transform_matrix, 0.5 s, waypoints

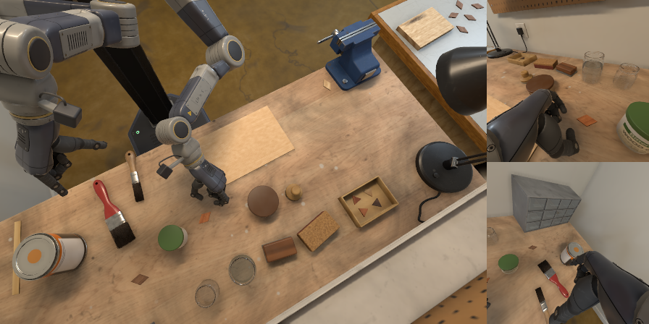R 498 -133 1153, 7 12 -99, 45 -89 -8, 72, tips 15 -12 123, 15 106 124, 6 44 75, -10 40 66, -21 39 60. L 637 47 908, 38 -39 -84, -72 -69 -1, 19, tips 17 -23 106, 17 -70 108, 6 -43 74, -10 -40 66, -22 -39 59. Camera 766 87 1623, -25 15 -96, 48 88 1
right matrix: 0.890 0.451 0.067 0.498 0.441 -0.889 0.125 -0.133 0.116 -0.081 -0.990 1.153; gripper: 0.072; thumb: 0.015 -0.012 0.123; index: 0.015 0.106 0.124; middle: 0.006 0.044 0.075; ring: -0.010 0.040 0.066; little: -0.021 0.039 0.060
left matrix: 0.579 -0.724 0.375 0.637 -0.611 -0.690 -0.387 0.047 0.539 -0.005 -0.842 0.908; gripper: 0.019; thumb: 0.017 -0.023 0.106; index: 0.017 -0.070 0.108; middle: 0.006 -0.043 0.074; ring: -0.010 -0.040 0.066; little: -0.022 -0.039 0.059

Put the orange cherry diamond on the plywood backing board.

right matrix: 0.890 0.451 0.067 0.497 0.441 -0.889 0.126 -0.133 0.117 -0.083 -0.990 1.153
left matrix: 0.615 -0.703 0.358 0.656 -0.607 -0.712 -0.354 0.022 0.503 0.000 -0.864 0.893; gripper: 0.020; thumb: 0.016 -0.022 0.106; index: 0.017 -0.071 0.108; middle: 0.006 -0.044 0.074; little: -0.021 -0.039 0.059
